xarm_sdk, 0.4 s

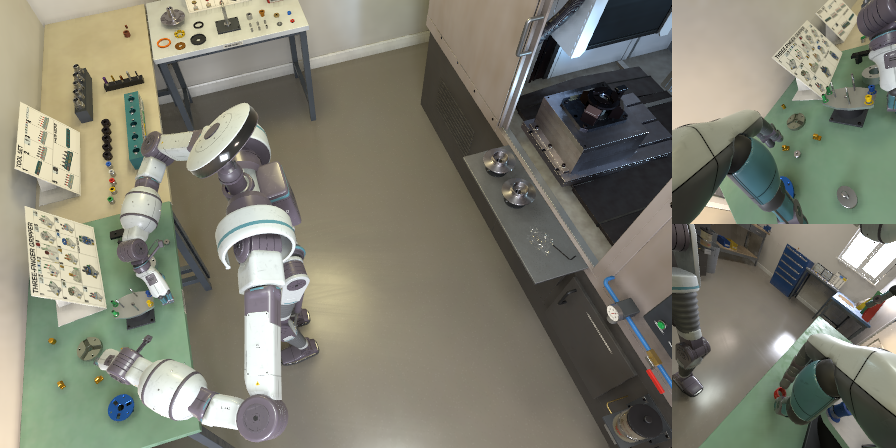R 427 10 24, 0 0 -100, -25 97 1, 4, tips 21 41 153, 24 77 155, 9 54 87. L 542 328 195, 1 0 -100, -82 57 -1, 119, tips 21 14 152, 30 -130 154, 6 -130 154. Base. Camera -76 993 1805, -11 -52 -84, -96 28 -5
right.set_servo_cartesian([426.6, 10.4, 24.4, 179.7, -0.1, -165.4])
right.set_gripper_position(31)
right.move_thumb(21.3, 40.7, 153.1)
right.move_index(23.9, 76.8, 154.7)
right.move_middle(9.0, 54.2, 86.8)
left.set_servo_cartesian([542.2, 328.2, 195.2, -179.7, 0.3, -124.4])
left.set_gripper_position(850)
left.move_thumb(21.4, 13.6, 151.9)
left.move_index(29.9, -129.6, 153.6)
left.move_middle(5.8, -130.1, 154.5)
base.move(0.0, 0.0, 0.0)

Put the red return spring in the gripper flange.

right.set_servo_cartesian([430.6, 11.0, 79.5, 179.7, -0.1, -165.4])
right.set_gripper_position(0)
right.move_thumb(22.1, 46.3, 151.9)
right.move_index(24.6, 71.3, 153.4)
right.move_middle(9.0, 54.0, 81.5)
left.set_servo_cartesian([542.0, 328.1, 195.3, -179.7, 0.3, -124.4])
base.move(0.0, 0.1, 0.0)
